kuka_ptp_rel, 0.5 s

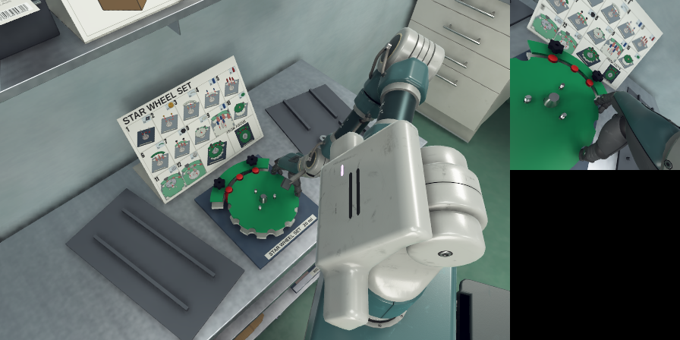R joints 25 102 -93 119 -14 -40 134, 246 -480 841, 0 0 -100, 80 -59 0, 84, tips 15 -3 124, 24 101 125, 6 90 125, -10 41 61, -22 40 55. Torso joints 781. Base. Camera 140 189 1812, 18 -57 -80, -95 -31 1

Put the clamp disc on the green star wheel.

PTP_REL {A1 0.01, A2 1.88, A3 0.85, A4 1.57, A5 1.18, A6 0.49, A7 -1.08}
GRIP(90.5)
SET_index({index_x 0.0, index_y -2.8, index_z -0.1})
SET_middle({middle_x 0.0, middle_y 1.9, middle_z 0.1})
SET_ring({ring_x 0.0, ring_y -0.1, ring_z 1.5})
SET_little({little_x -0.7, little_y -0.1, little_z 2.5})
